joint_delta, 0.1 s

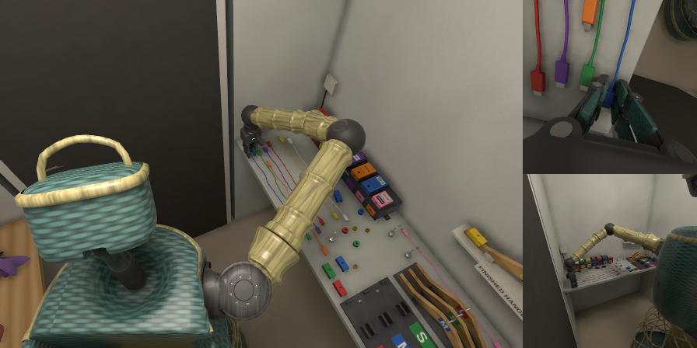R joints 107 38 49 92 -76 -60 19, 807 -247 18, 0 -1 -100, -44 90 -1, 16. Torso joints 668. Base. Camera -158 -211 1180, 58 -6 -81, -2 -100 6

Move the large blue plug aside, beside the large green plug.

R500500499501500501501517 B500500500
